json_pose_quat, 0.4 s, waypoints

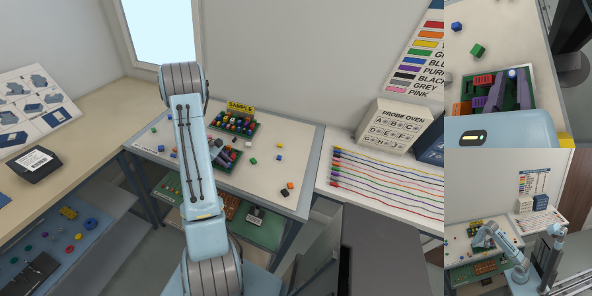R 202 -368 43, -84 -1 -54, -2 100 1, 21. Base. Head -63 43. Camera -22 111 626, 33 -65 -68, -89 -45 0
{"arm": {"position": [0.202, -0.368, 0.043], "rotation": [0.480, 0.010, -0.877, 0.002], "gripper": 0.021}, "base": [0.000, 0.000, 0.000], "head": [-1.099, 0.751]}

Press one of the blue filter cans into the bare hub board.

{"arm": {"position": [0.203, -0.366, 0.050], "rotation": [0.478, 0.009, -0.878, 0.002]}}
